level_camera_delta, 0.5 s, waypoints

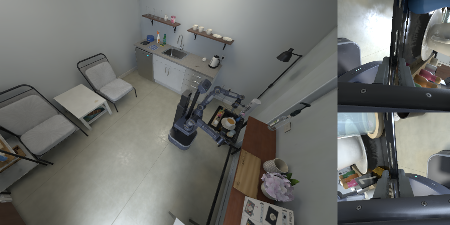R 695 1109 585, 47 62 63, -38 78 -49, 16. L 942 1109 914, -47 61 -64, -36 -79 -50, 16. Base. Camera 2167, 7 79 61, 100 -9 0

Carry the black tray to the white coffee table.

R505495507502499498495 L494495492498500501494 B500500408
